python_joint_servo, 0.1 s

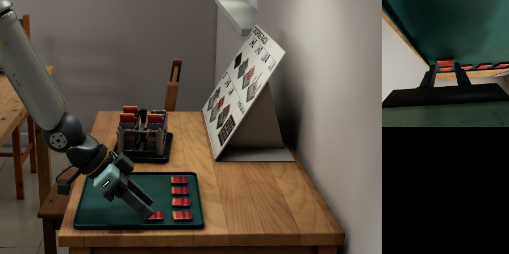R joints 54 50 26 115 -34 -19 -9, 580 -241 32, 71 2 -71, -3 100 0, 41. Torso joints 582. Base. Camera 600 -1338 564, 6 95 -31, 100 -5 2
arm.servo_j([0.947, 0.875, 0.454, 1.999, -0.590, -0.327, -0.164])
arm.gripper.move(0.041)
torso.move(0.582)
base.move(0.000, 0.000, 0.000)

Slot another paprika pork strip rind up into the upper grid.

arm.servo_j([0.944, 0.895, 0.447, 1.993, -0.598, -0.339, -0.173])
